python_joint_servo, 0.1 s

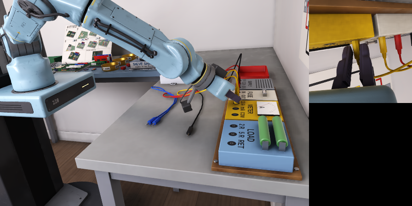R joints 36 71 46 82 -22 4 -41, 778 -42 60, 67 38 -64, -50 87 0, 13. Torso joints 540. Base. Camera 814 -680 296, -35 87 -35, 94 33 -12
arm.servo_j([0.630, 1.232, 0.803, 1.425, -0.375, 0.078, -0.713])
arm.gripper.move(0.013)
torso.move(0.540)
base.move(0.000, 0.000, 0.000)

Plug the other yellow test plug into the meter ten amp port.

arm.servo_j([0.631, 1.234, 0.803, 1.425, -0.375, 0.077, -0.713])
arm.gripper.move(0.025)
